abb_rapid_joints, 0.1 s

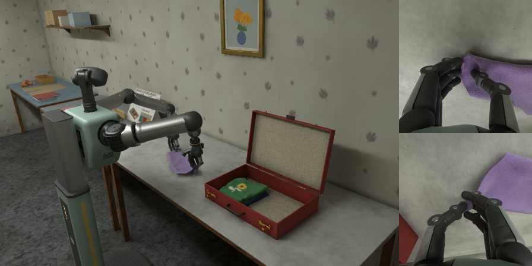R joints 105 44 -115 106 -67 5 61, 538 -221 72, 8 8 -99, -1 100 8, 1, tips 0 -5 143, 23 2 145, 0 13 149, -23 1 145. L joints 99 13 -130 61 -60 25 -140, 666 176 19, 1 0 -100, -20 -98 -1, 17, tips 0 19 145, 23 -16 147, 0 -16 147, -23 -16 147. Torso joints 686. Base. Camera -530 -1569 949, 59 72 -36, 76 -65 -6
T_ROB_R: MoveAbsJ [105.2,43.9,-115.0,105.6,-66.7,4.6,60.8], vmax, fine, tool0;
T_ROB_R: g_MoveTo 0.8;
T_ROB_R: Set_thumb [0.0,-5.3,143.1];
T_ROB_R: Set_index [23.0,1.7,144.7];
T_ROB_R: Set_middle [0.0,13.3,148.6];
T_ROB_R: Set_ring [-23.0,1.5,144.7];
T_ROB_L: MoveAbsJ [99.4,13.0,-129.8,60.9,-59.7,24.9,-140.1], vmax, fine, tool0;
T_ROB_L: g_MoveTo 17.2;
T_ROB_L: Set_thumb [0.0,19.3,145.0];
T_ROB_L: Set_index [23.0,-15.6,146.9];
T_ROB_L: Set_middle [0.0,-15.7,146.9];
T_ROB_L: Set_ring [-23.0,-15.6,146.9];
Set_torso [685.9];
Set_base [0.0,0.0,0.0];

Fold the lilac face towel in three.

T_ROB_R: MoveAbsJ [105.2,43.8,-115.0,105.5,-66.7,4.7,60.8], vmax, fine, tool0;
T_ROB_R: g_MoveTo 0.2;
T_ROB_R: Set_thumb [0.0,1.2,140.4];
T_ROB_R: Set_index [23.0,2.4,144.7];
T_ROB_R: Set_middle [0.0,1.7,144.0];
T_ROB_R: Set_ring [-23.0,1.3,144.7];
T_ROB_L: MoveAbsJ [99.0,12.5,-130.0,60.7,-59.9,24.6,-139.9], vmax, fine, tool0;
T_ROB_L: g_MoveTo 7.8;
T_ROB_L: Set_thumb [0.0,12.3,142.0];
T_ROB_L: Set_index [23.0,-10.6,144.9];
T_ROB_L: Set_middle [0.0,-10.6,144.9];
T_ROB_L: Set_ring [-23.0,-10.6,144.9];
Set_base [0.0,0.1,0.0];
